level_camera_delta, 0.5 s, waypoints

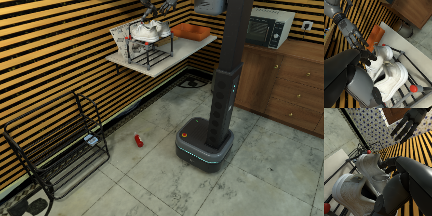R 44 447 1855, -32 91 25, -61 0 -79, 96, tips 17 -24 116, 30 116 117, 6 117 119, -19 118 115. L -105 423 1605, -32 92 25, -62 0 -79, 96, tips 17 23 117, 30 -116 117, 6 -117 118, -19 -117 115. Base. Camera 1642, -1 60 80, 100 2 0

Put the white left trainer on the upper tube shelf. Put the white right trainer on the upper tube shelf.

R574478528500500499500t501500500i500500500m500500500r500500500 L501500500500500500500t500500500i500500499m500499500r500500500 B500500500
